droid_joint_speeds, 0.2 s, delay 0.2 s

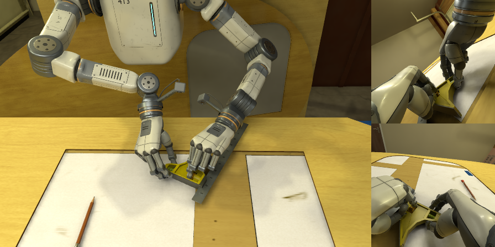R joints 80 5 -108 93 -156 72 -44, 489 120 36, 26 42 -87, 94 -31 12, 23, tips 15 28 123, 22 67 124, 6 65 125, -10 43 56, -22 42 51. L joints 8 49 -19 102 84 -22 -36, 507 176 43, 49 -35 -80, -67 44 -60, 0, tips 22 -44 80, 16 -54 126, 6 -44 75, -10 -40 66, -22 -39 60. Torso joints 622. Camera 945 215 599, -74 -8 -67, -6 100 -5

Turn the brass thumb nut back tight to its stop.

[0.00, 0.00, 0.00, 0.00, 0.00, 0.00, 0.00, 0.92, 0.000, 0.000, 0.000, 0.000, 0.000, 0.000, 0.000, 0.000, 0.000, 0.000, 0.000, 0.000, 0.000, 0.000, 0.000, 0.07, -0.05, -0.03, -0.07, -0.01, -0.02, -0.02, 1.00, 0.000, 0.000, 0.000, 0.002, 0.005, -0.004, 0.000, 0.000, 0.000, 0.000, 0.000, 0.000, 0.000, 0.000, 0.000, 0.000]
